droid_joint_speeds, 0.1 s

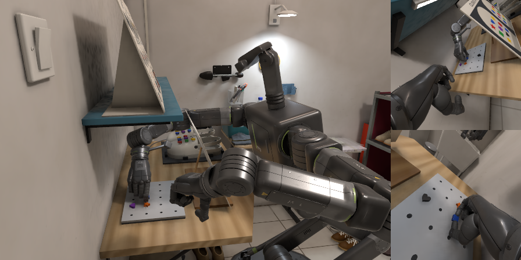R joints 100 19 -87 75 110 -55 -39, 573 55 8, 1 9 -100, 5 99 9, 5, tips 18 31 106, 18 59 108, 7 44 71, -10 40 63, -21 39 57. L joints 92 87 -63 107 127 -62 -43, 469 329 129, 15 -23 -96, -50 82 -27, 23, tips 16 -20 106, 16 -73 107, 6 -44 74, -10 -40 66, -21 -39 59. Torso joints 133. Base. Camera 569 913 514, -19 -94 -29, -98 20 -1

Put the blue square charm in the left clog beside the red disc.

[0.03, -0.01, 0.01, -0.01, 0.01, -0.02, 0.01, 0.98, 0.000, 0.000, 0.000, 0.000, 0.000, 0.000, 0.000, 0.000, 0.000, 0.000, 0.000, 0.000, 0.000, 0.000, 0.000, 0.00, 0.00, 0.00, 0.00, 0.00, 0.00, 0.00, 0.76, 0.000, 0.000, 0.000, 0.000, 0.000, 0.000, 0.000, 0.000, 0.000, 0.000, 0.000, 0.000, 0.000, 0.000, 0.000, 0.000, 0.000, 0.000, 0.00]
